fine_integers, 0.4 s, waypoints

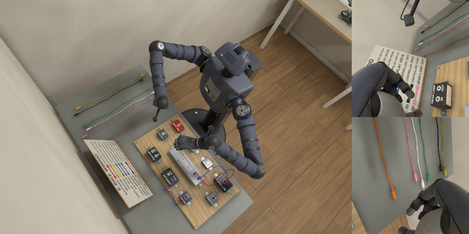R 409 -72 146, -61 8 -79, 40 -83 -39, 10, tips 15 29 124, 15 65 125, 7 43 74, -10 41 66, -22 39 59. L 480 219 227, 32 -4 -95, -62 75 -24, 10, tips 15 -29 124, 15 -65 125, 6 -44 74, -10 -40 66, -22 -39 59. Base. Camera 831 499 1448, -31 -33 -89, -87 49 12
40864,-7232,14647,-26430,-7543,8591,1008,1540,2889,12433,1503,6451,12535,657,4344,7375,-979,4068,6554,-2175,3858,5948,48040,21929,22677,-10045,26652,-2205,1003,1519,-2928,12426,1497,-6497,12540,634,-4366,7407,-1006,-3998,6584,-2168,-3902,5930,0,0,0

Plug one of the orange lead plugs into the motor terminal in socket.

40046,-13174,7390,-27678,-3074,12759,945,1547,2919,12430,1506,6475,12579,650,4360,7384,-1010,4095,6491,-2135,3895,5879,51199,17223,20723,-10008,25070,-2230,1028,1531,-2917,12428,1428,-6550,12540,627,-4376,7428,-1012,-4008,6552,-2100,-3925,5873,5,0,-2
